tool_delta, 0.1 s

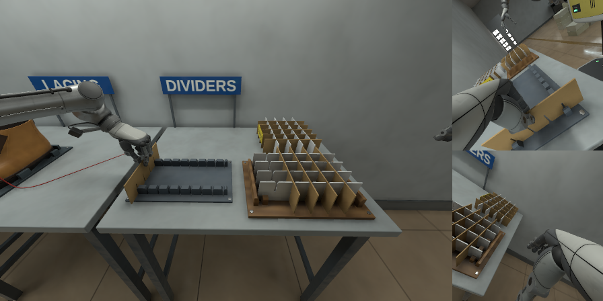R 512 187 287, 0 100 0, 15 0 99, 104, tips 9 -10 133, 25 112 135, 7 113 135, -11 113 131. L -296 361 468, 5 100 0, -100 5 2, 0, tips 18 -46 133, 18 -58 135, 7 -47 73, -11 -44 65. Base. Head 9 33. Camera 438, 0 55 83, 100 0 0

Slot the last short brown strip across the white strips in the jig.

R500500500500500500500t500500500i500500500 L500499485500500499501t506460475i509539474m500500497r500499497 B500500500
